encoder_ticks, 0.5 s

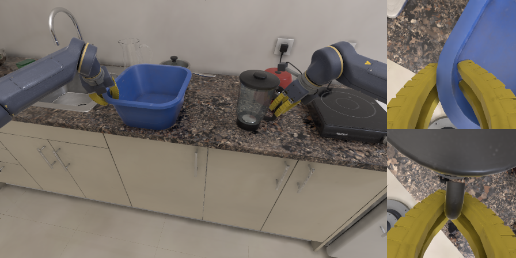R joints 70 65 -66 100 -125 85 -15, 643 -430 131, 39 19 -90, 39 -92 -3, 0. L joints 80 23 -74 64 -145 87 31, 852 179 124, 47 -4 -88, 22 -96 16, 17. Camera 125 -16 547, 74 -15 -65, -19 -98 1
2850,2792,1297,3183,631,3018,1880,0,2963,2309,1200,2778,402,3042,2396,17

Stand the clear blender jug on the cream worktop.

2850,2792,1296,3185,625,3017,1883,43,2968,2304,1194,2772,399,3051,2396,56
